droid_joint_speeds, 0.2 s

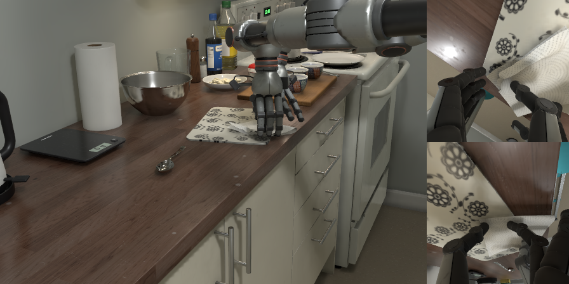R joints 60 26 -55 63 -110 82 48, 674 -147 25, 9 30 -95, -94 35 2, 32, tips 0 -25 145, 23 103 129, 0 24 147, -23 102 130. L joints 83 -8 -102 35 -89 88 -20, 628 -23 31, -8 17 -98, 45 -87 -19, 44, tips 0 32 144, 23 -30 146, 0 -30 146, -23 -30 146. Torso joints 772. Base. Camera 225 1189 465, 39 -85 -35, -91 -41 -2

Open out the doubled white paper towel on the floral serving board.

[0.00, 0.00, 0.00, -0.01, 0.00, 0.00, 0.00, 0.74, 0.000, 0.000, 0.000, 0.000, 0.000, 0.000, 0.000, 0.000, 0.000, 0.000, 0.000, 0.000, 0.00, -0.01, 0.00, -0.02, 0.00, 0.00, -0.01, 0.65, 0.000, 0.000, 0.000, 0.000, 0.000, 0.000, 0.000, 0.000, 0.000, 0.000, 0.000, 0.000, 0.000, 0.000, 0.000, 0.00]
